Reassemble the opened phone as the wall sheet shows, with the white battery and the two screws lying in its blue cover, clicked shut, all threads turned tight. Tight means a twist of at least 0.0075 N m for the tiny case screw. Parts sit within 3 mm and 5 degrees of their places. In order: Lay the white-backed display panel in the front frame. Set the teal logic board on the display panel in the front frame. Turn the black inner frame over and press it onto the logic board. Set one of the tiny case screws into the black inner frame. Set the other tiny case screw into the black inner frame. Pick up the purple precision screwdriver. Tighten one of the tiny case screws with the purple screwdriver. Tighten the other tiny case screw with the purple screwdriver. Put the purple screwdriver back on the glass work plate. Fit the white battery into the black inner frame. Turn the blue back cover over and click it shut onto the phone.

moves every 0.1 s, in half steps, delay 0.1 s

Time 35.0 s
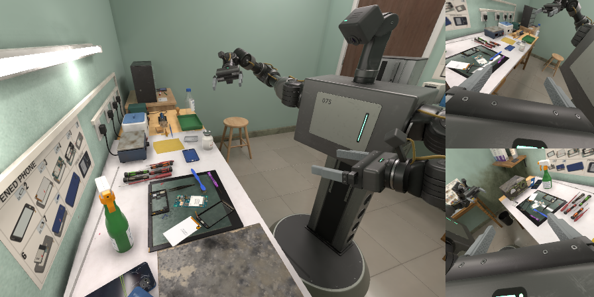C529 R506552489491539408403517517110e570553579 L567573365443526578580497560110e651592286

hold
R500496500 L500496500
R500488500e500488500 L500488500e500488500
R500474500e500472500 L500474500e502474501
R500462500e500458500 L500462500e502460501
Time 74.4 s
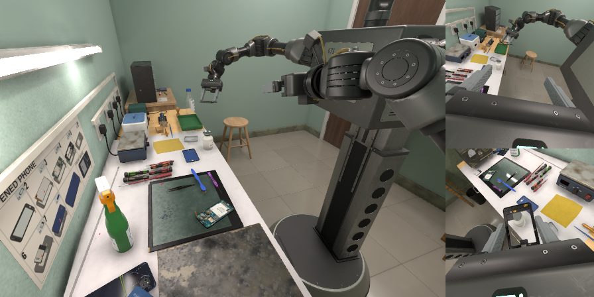C529 R482577522479564427404500528063e560513584 L542533397479526594597497523110e589552291

R500500494
hold
hold
hold
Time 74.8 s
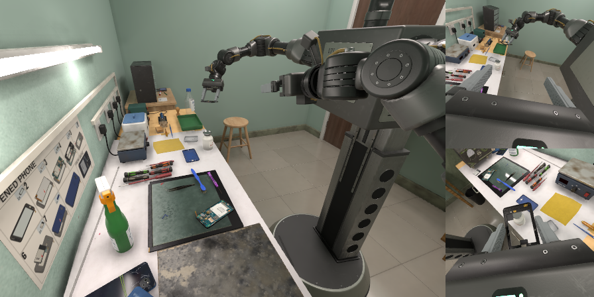C529 R483577522478565427404500528063e561513585 L542534397479526594597497522110e588552291

L485496508502498491465
L467492514506494478500
L445488521509492465500
R498500496499500502500 L428484528511490457500
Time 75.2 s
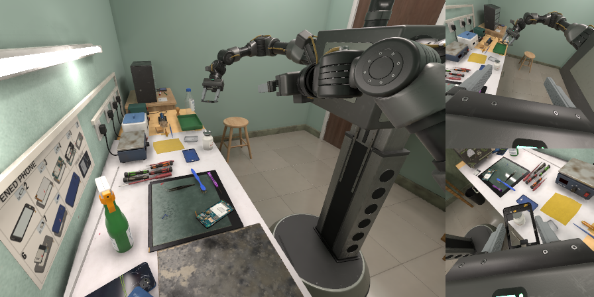C529 R483577522478565427404500528063e560513585 L539533399479526594597490524105e584552293

R501498477493496508500 L423486528512488450500
R508494451488490514500 L424490527513486445500
R514488420480482523500 L429496521513484445500
R516482392473476532500 L436504516513484445500
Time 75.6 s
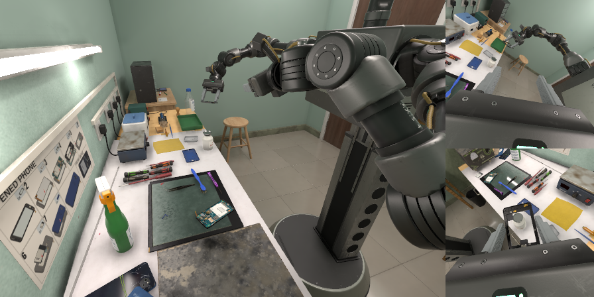C529 R483577518478560424403496525063e561514585 L524530404481525595585455529075e570551302

R520482377466474536500 L440510511513484445500
R520480370464472538500 L442516508514486444500
R522480368463472540500e448532468 L449524504514486444500
R525480368465472541500 L456530499512486444500
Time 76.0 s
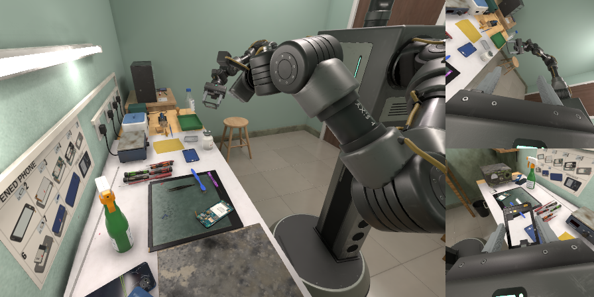C529 R487573494481537409403476510063e556520583 L511532407481523595557423530075e563552309

R525480371466472539500 L463536494513486445500
R526478369463472540500 L467540490513484445500
R526480372463472540500 L472548486513486445500
R526482372464472538500 L476552482513486445500
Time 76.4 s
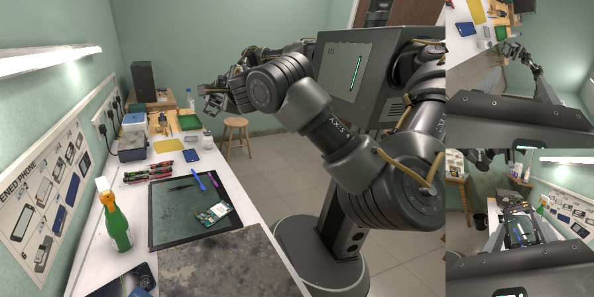C529 R491569470492513401411454501063e542529572 L503538407481522596523406526075e561556312

R526482375466472539500 L483560477513486445500
R527482378466474539500 L490566472513486445500
R528484382467474538500e442554381 L495570469513486448500
R526486390468476533500 L498568475511488454500
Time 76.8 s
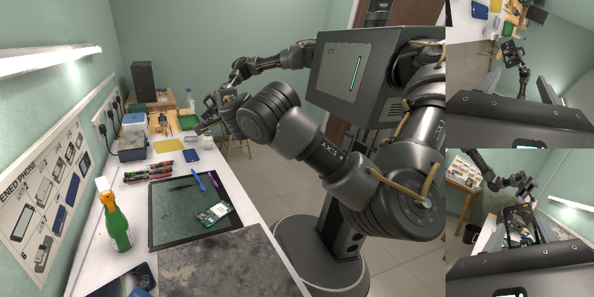C529 R497565440515486402430428500063e528542552 L499552402480521596477404516075e565562313

R522488408474480527500 L496556499508492467500
R516492429480484523500 L492538525504496480500
R512494452486488517500 L493520536
R506496471491494511500 L495508530500498497500
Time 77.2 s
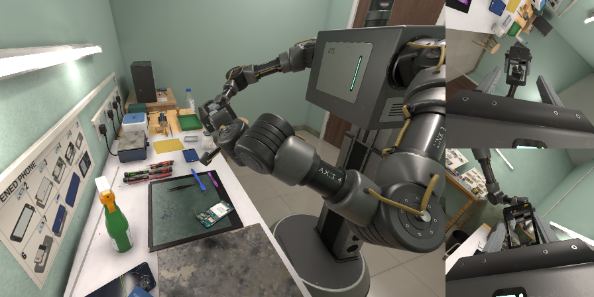C529 R502563420534473410447415505063e520551530 L497563401479520596452413508075e568568315

R505498485496498505500 L498502517
R502498491499498502500 L499500507
hold
R500500500500500500500
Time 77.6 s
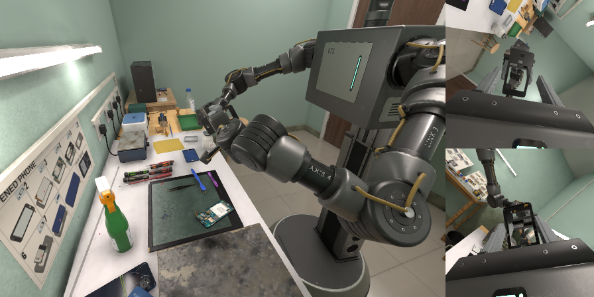C529 R503562416539471413451413507063e519553524 L497565405479520596451413507075e567570317

R499500502
hold
hold
hold
L498504517
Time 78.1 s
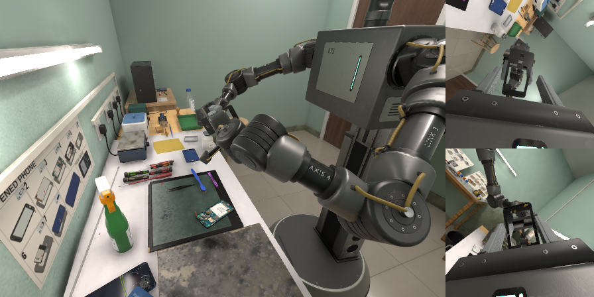C529 R503562416539471413451413507063e519553523 L497564405479520596451413507075e567570317

L495508536502502501500
L493510544
L494508537499502502500
L496506529
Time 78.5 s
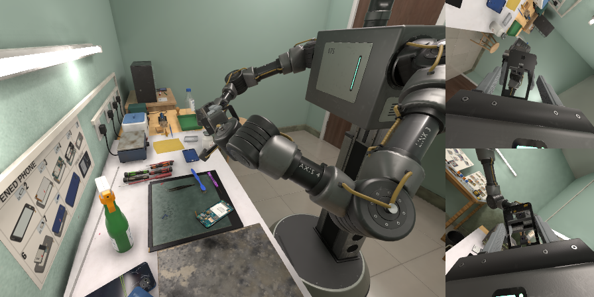C529 R502562416539471413451413507063e519553523 L495566412479519596452413507075e565571321

L496504520
L497502513
L499500507
hold
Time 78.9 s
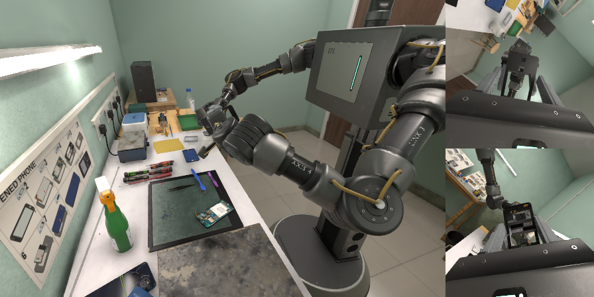C529 R502562416539471413451413507063e519553523 L495567416480520596452413508075e562572324

L502500501
L500500500500500500497
hold
L500500500500500500497
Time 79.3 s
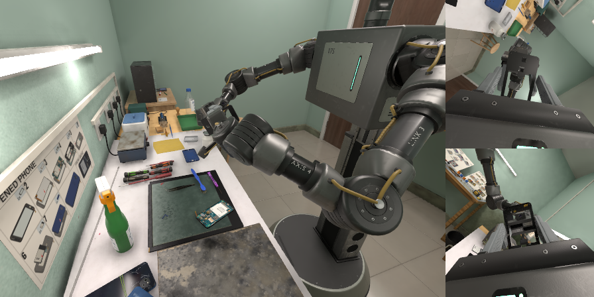C529 R503562416539471413451413507063e519553523 L495567416480520596452413508072e562572324

hold
L500500500500500500497
hold
L500498500500500500497
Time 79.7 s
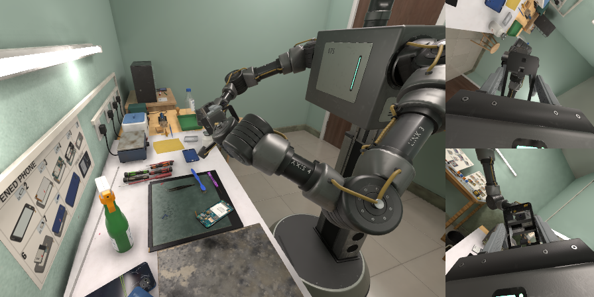C529 R502562416539471413451413507063e519553523 L495567416480520596452413508067e562572324

hold
R500498500 L503500500500500500497
hold
hold
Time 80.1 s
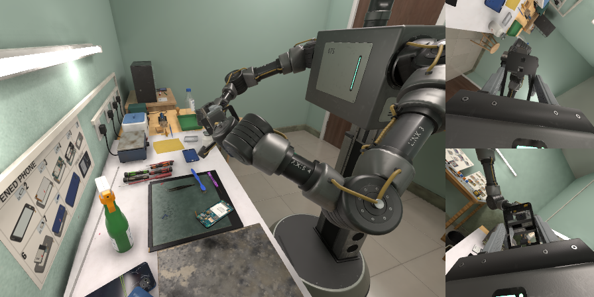C529 R503562416539471413451413507063e519553523 L495567416480520596452413508063e562572324

hold
R499498502500500500512
hold
hold
hold
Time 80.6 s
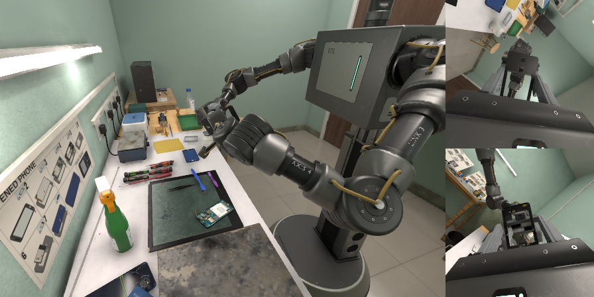C529 R502562416539471413451413507075e519553524 L495567416480520596452413508063e563572324

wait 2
R493506518 L504498480497498500500
R483514541 L507502461492498501500
R475520566507506492500 L505518457474496499500
R473524583514512483500 L502536464457492497500
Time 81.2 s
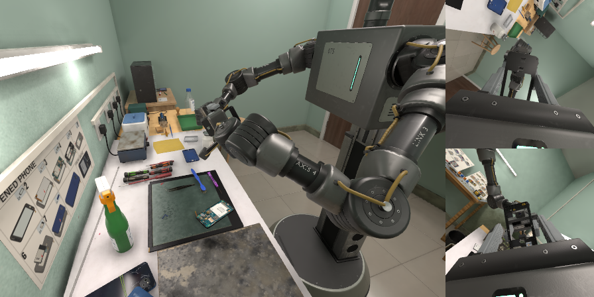C529 R501563420539471413451413507075e520554525 L496567412479522595452413510063e564571321

R475526590524520473500 L498550469446490498500
R479526588530526465500 L499558467442490500500
R482526585533528462500 L499562462440490499500e472442489
R483530583534526461500 L500564457440488499500e469432489
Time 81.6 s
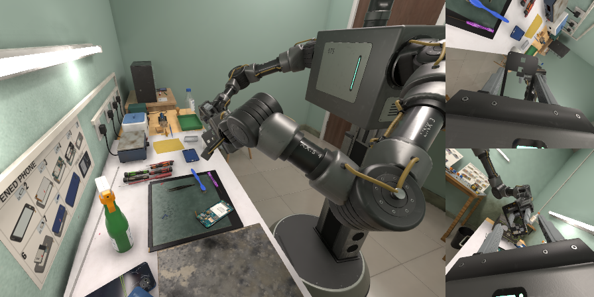C529 R495569437522480405437423502075e526549544 L495577405474554580449421536063e560561317

R483536583534526461500 L498568456440488499500e464422495
R484542586534528461500 L500572457440490499500e458418506
R484546589536528462500 L501576459440490499500e453420520
R485550590536526462500 L503578457442488497500e449424538
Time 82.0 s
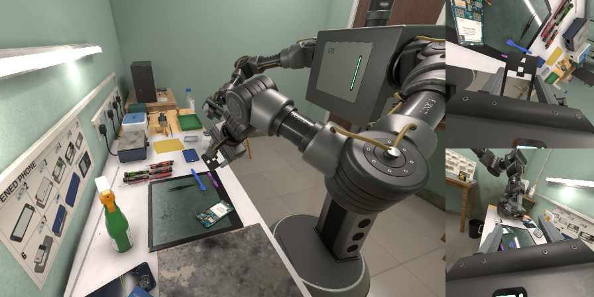C529 R492576455500501400417444500075e535539562 L495591396469582549445443561063e553546316

R487552589534526461500 L502580454442488497500e443428559
R487556589534528461500 L501582453440488499500e442442576
R487560589534528464500 L501582456443490498500e444460592
R488564590534526464500 L503578460446490498500e449476601
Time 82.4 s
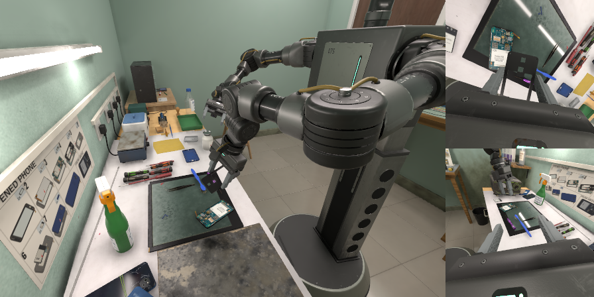C529 R489587474484527405405468507075e544531573 L495608387467594509439472574063e542532327

R489564586531524464500 L503570466454492498500e459490599
R490558579529524467500 L502560473464494498500e471504589
R493552566526520473500 L503546484479496500500e484508555
R495542551521516479500 L502532494e492508533
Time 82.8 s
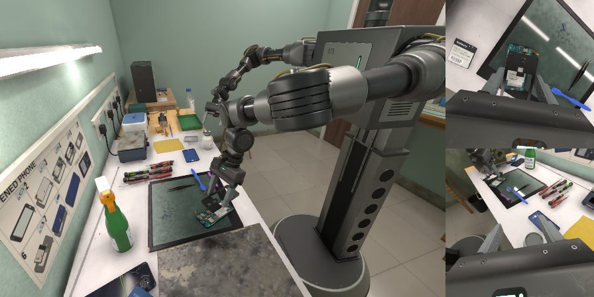C529 R487600491478552417402490520075e548526577 L495622380469592476434497575063e534529346

R497528534513510485500 L501520498e497500513
R497518521509506489500 L503510500e498496509
R499508510 Le499496504
R500502503
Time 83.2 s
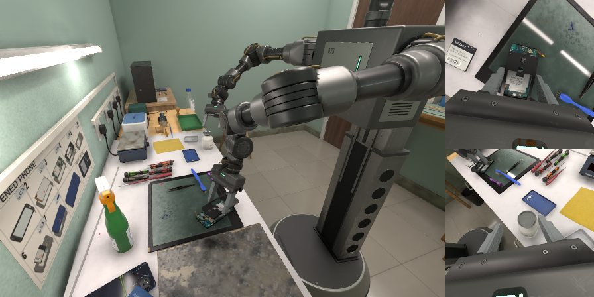C529 R486607500479563426404500528075e548525577 L495627379469591473434500575063e533530350

hold
L500500500
L500500500498500499500
hold
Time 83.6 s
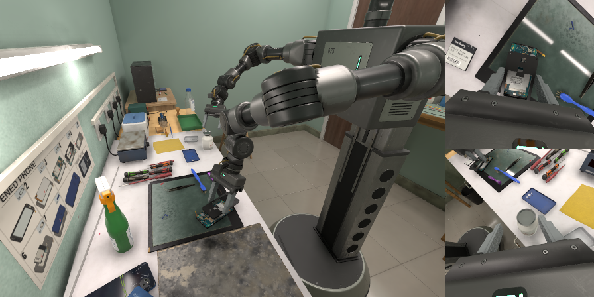C529 R486607500479564426404500528075e548525577 L496627379469591473434500575063e533530350

L500500500500500500500
hold
hold
hold
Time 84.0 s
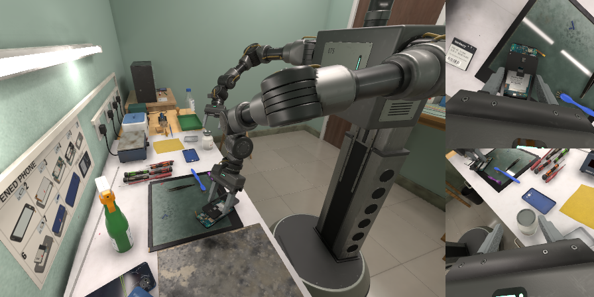C529 R486607500479564426404500528075e548525577 L496627379469591472434500575063e533530351

L488502490
L476506482
L476510479
L482512484
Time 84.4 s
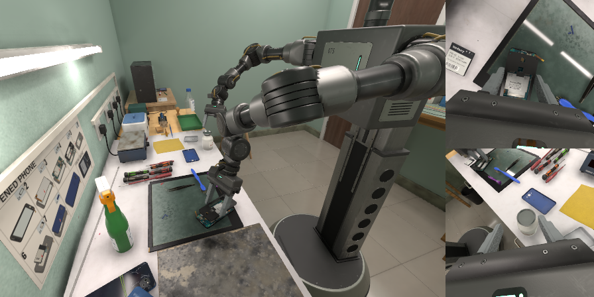C529 R486607500479564426404500528075e548525577 L492628377469591472434500575063e533530350

L492508491
L497504497
L502502501
L502504501
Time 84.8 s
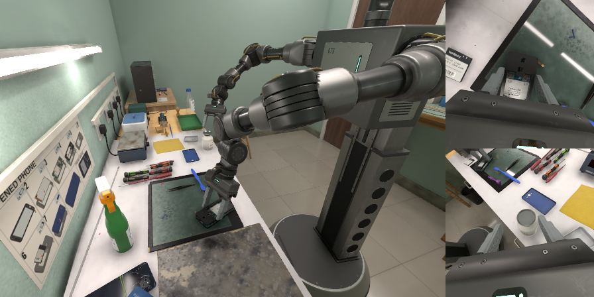C529 R486607500479564426404500528075e548525577 L491629375469591472434500575063e533531349

L500502500
hold
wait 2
L500502500
L500504500
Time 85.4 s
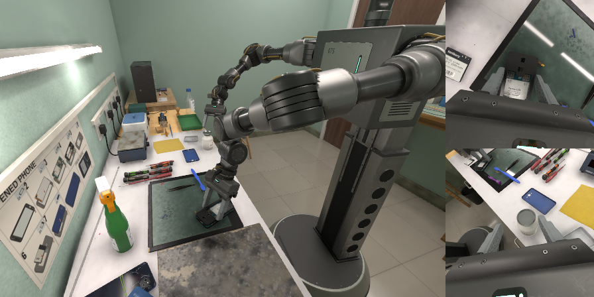C529 R486607500479564426404500528075e548525577 L491630375469591472434500575063e533531349

L501504498
L501504498
hold
L500502500
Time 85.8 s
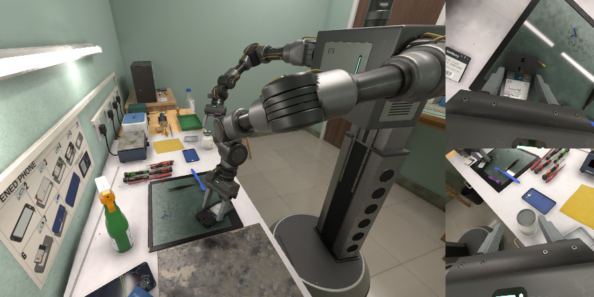C529 R486607500479564426404500528075e548525577 L491631375469591472434500575063e533532349

hold
hold
hold
L500500500500500500506
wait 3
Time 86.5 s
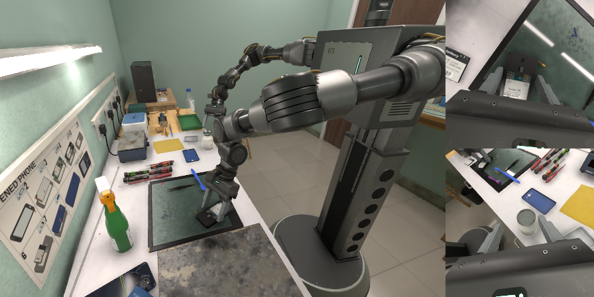C529 R486607500479564426404500528075e548525577 L491631375469591472434500575069e533532350

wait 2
L500494500
L501488498
L504490501
L506496505500500500497
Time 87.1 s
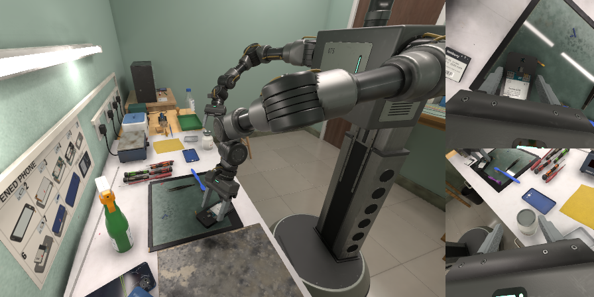C529 R486607500479564426404500528075e548525577 L491630375469591472434500575069e533531349

L509500508
L510500506500500500497
L507500504
L503498503500500500497
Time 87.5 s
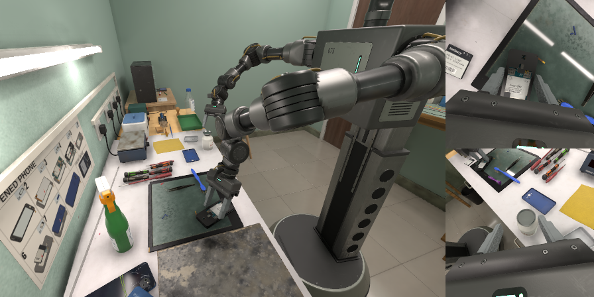C529 R486607500479564426404500528075e548525577 L493629376469591472434500575063e533531350

hold
L500500500500500500497
hold
L500500500500500500497
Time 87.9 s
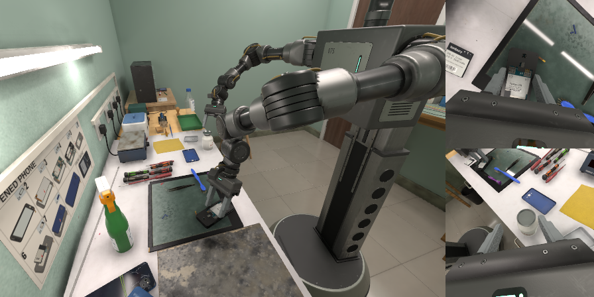C529 R486607500479564426404500528075e548525577 L493629377469591472434500575057e533531350

hold
L500500500500500500497
L500504500
L500506500
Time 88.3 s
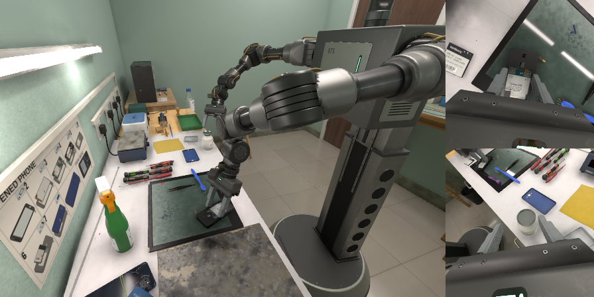C529 R486607500479564426404500528075e548525577 L493629377469591472434500575051e533531350

L501508498
L501510498
hold
hold
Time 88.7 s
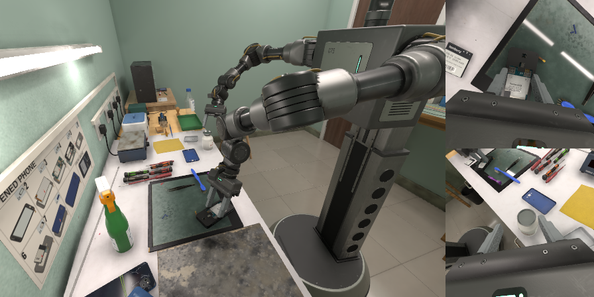C529 R486607500479564426404500528075e548525577 L493630377468591472434500575051e533532350

hold
L501514498
L501516498
L501520498
L501522498
L501526498
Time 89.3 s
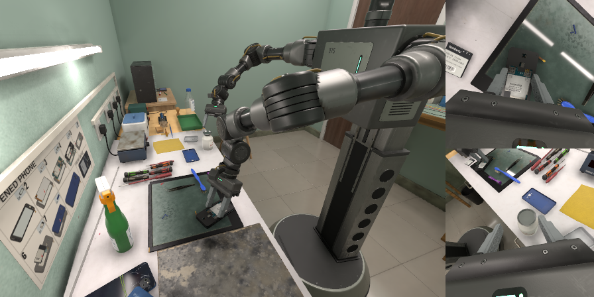C529 R486607500479564426404500528075e548525577 L493630377468591472434500575051e533532350

L501528498
hold
hold
hold
R488492490508496499460 L501514498
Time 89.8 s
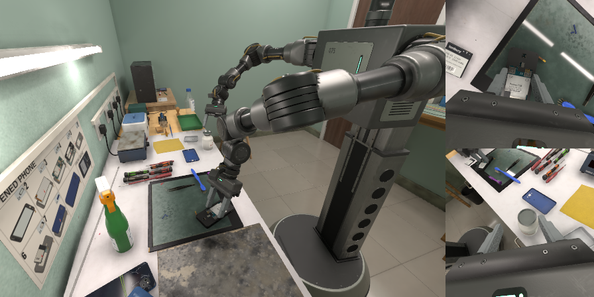C529 R487607500479564426404500528075e548525577 L493630377468590472434500575051e533532350

R480482480518490500460 L501498498
R472472465530482499460 L501474496
R469472460538476499460 L502442491e499454483
R464480456544472501460 L508414475500502503500e502422470
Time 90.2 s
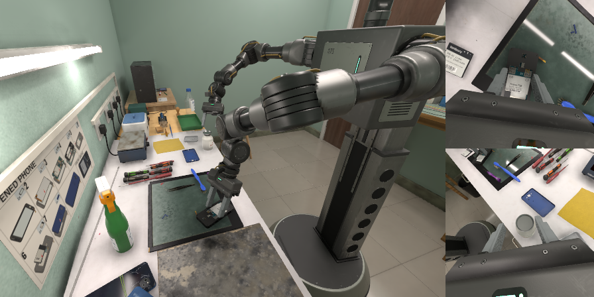C529 R483604497484572433402497521055e542520572 L493628376469591472434500575051e533531349

R460496455548472502460e411456392 L517400456497502503500e510402461
R457518452550470501500 L517392443497502503500e519398448
R457538452550470501500 L520394438497504503500e528388450
R454558452550470501500e425510340 L522396429497504503500e538394443
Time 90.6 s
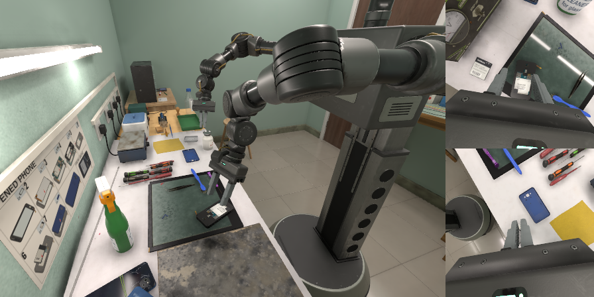C529 R476602489493588454400493502006e524510551 L495611371467590472435500576051e535513341

R456572454548472502500e438538333 L526400424496504502500
R463582460543474503500e456560343 L528408419495504503500
R469584465536478502510 L529416409495504506500
R478576476526484501509 L532436398495504506500
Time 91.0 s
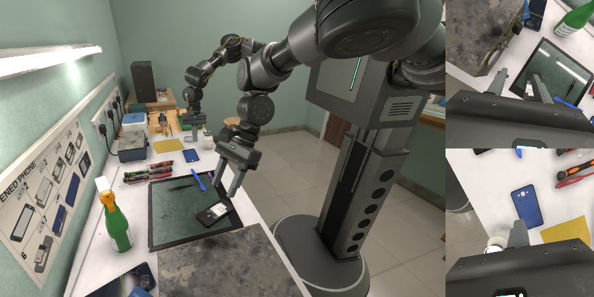C529 R466616478499599488403497477000e511516518 L500588354463588471438500578051e545493328

R486564485517490502500 L536456391495506506500
R494544495e502548464 L539486388495506506500
R498530499 L539512388495506506500
R500516503 L533538401495506506500e581546419
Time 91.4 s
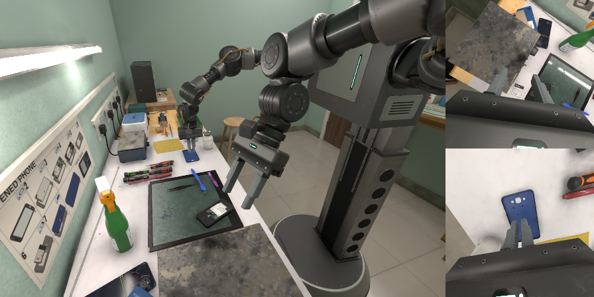C529 R462629475500600502405500468008e510527499 L508578331458585469441499581051e562489307

L527554417495506506500e570560431
R500504500 L521556436e557568446
L516550451497502503500
L510534467
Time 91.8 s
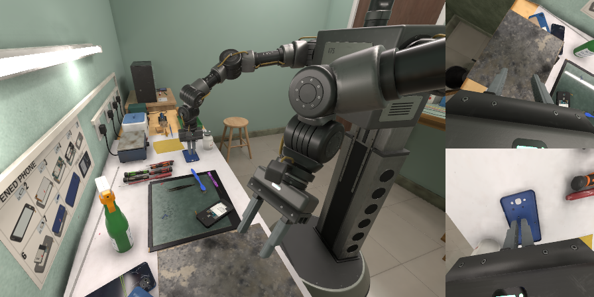C529 R462631475499600502405500469008e510530499 L513588314454583469444500583051e577501292

L507520480
L504508493499500502500
hold
hold
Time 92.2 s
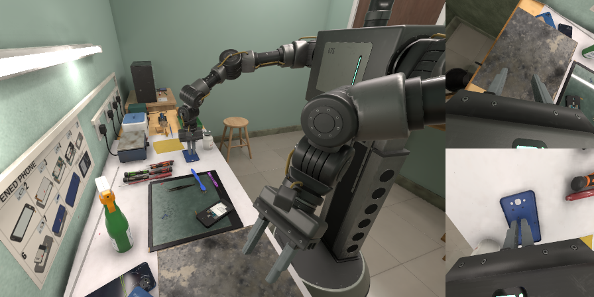C529 R462631475499600502405500469008e510530499 L515593308452582468444500583051e582507288

L500500500
R502502501
R500506503500504500500
R502510504501508498500
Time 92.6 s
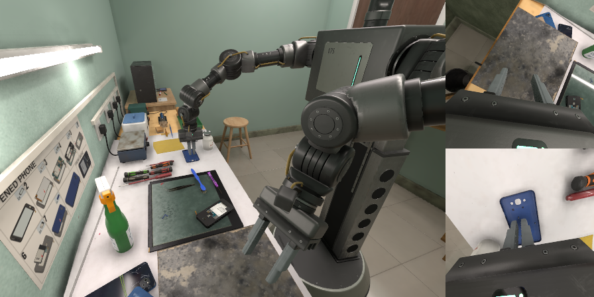C529 R462631475499600502405500469008e510530499 L515593308452582468444500583051e582507288

R500510503
R500510500500502500500
R500508500
R500506500
